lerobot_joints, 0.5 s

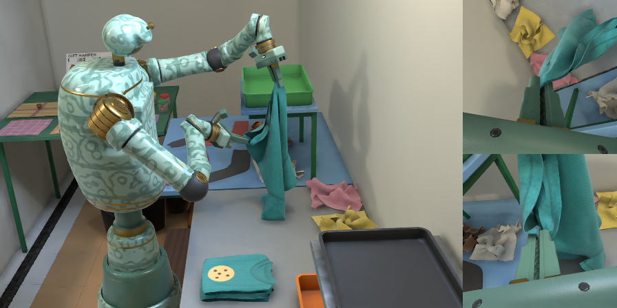R joints 50 14 -78 122 23 -99 101, 433 71 293, 82 39 -42, 38 -92 -11, 2. L joints 95 18 -57 78 121 -127 -38, 562 75 493, 30 -23 -92, -60 70 -38, 3. Torso joints 426. Base. Camera 417 -1736 1027, -2 92 -40, 100 0 -5
{"right_j1.pos": 50.4, "right_j2.pos": 13.6, "right_j3.pos": -78.1, "right_j4.pos": 121.9, "right_j5.pos": 23.3, "right_j6.pos": -99.5, "right_j7.pos": 101.1, "right_grip.pos": 2, "left_j1.pos": 95.4, "left_j2.pos": 18.0, "left_j3.pos": -57.2, "left_j4.pos": 77.5, "left_j5.pos": 121.1, "left_j6.pos": -127.1, "left_j7.pos": -38.3, "left_grip.pos": 3, "t1.pos": 425.6, "forward.pos": 0.0, "left.pos": 0.0, "turn_left.pos": 0.0}

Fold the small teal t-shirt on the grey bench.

{"right_j1.pos": 55.4, "right_j2.pos": 14.5, "right_j3.pos": -66.9, "right_j4.pos": 130.7, "right_j5.pos": 56.0, "right_j6.pos": -105.9, "right_j7.pos": 96.9, "right_grip.pos": 4, "left_j1.pos": 93.4, "left_j2.pos": 19.5, "left_j3.pos": -56.4, "left_j4.pos": 81.9, "left_j5.pos": 117.7, "left_j6.pos": -129.5, "left_j7.pos": -47.5, "left_grip.pos": 5, "t1.pos": 425.2, "forward.pos": 0.0, "left.pos": 0.0, "turn_left.pos": 0.0}
